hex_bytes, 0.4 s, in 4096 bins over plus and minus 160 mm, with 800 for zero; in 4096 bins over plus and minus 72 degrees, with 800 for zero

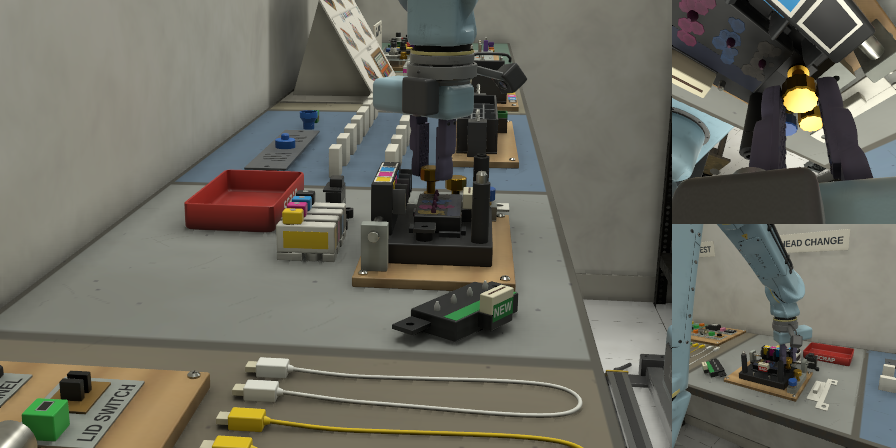R 105 216 983, 0 100 -1, -70 0 71, 20. Base. Camera 1141, 0 27 96, 100 1 0

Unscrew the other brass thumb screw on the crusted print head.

7AE82A7FF8007FD38A938800800800
